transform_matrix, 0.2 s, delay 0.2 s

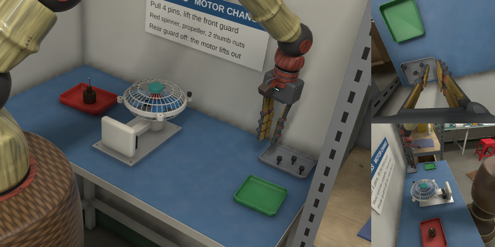R 720 -188 888, -1 3 -100, -2 100 3, 22. Base. Camera -216 -705 1565, 63 56 -54, 70 -71 9
matrix: -1.000 -0.021 -0.010 0.720 -0.022 0.999 0.029 -0.188 0.010 0.030 -1.000 0.888; gripper: 0.022
base: 0.000 0.000 0.000

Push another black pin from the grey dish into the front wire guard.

matrix: -0.981 -0.191 -0.009 0.731 -0.192 0.981 0.022 -0.232 0.004 0.023 -1.000 0.862
